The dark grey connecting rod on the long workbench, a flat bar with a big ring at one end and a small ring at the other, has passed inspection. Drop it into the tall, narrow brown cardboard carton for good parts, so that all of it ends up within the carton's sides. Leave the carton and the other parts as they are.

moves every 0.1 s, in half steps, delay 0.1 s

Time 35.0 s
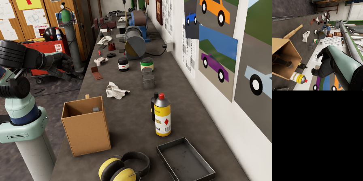C529 R431584436573567513482500598029t515516624i515577625m507543574r490540566l479539559e318538447

hold
hold
hold
hold
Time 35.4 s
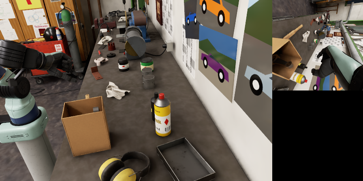C529 R431584436573567513482500598029t515516624i515577625m507543574r490540566l479539559e318538447

hold
hold
hold
hold
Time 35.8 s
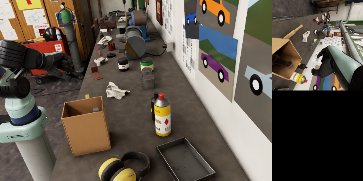C529 R431584436573567513482500598029t515516624i515577625m507543574r490540566l479539559e318538447

done
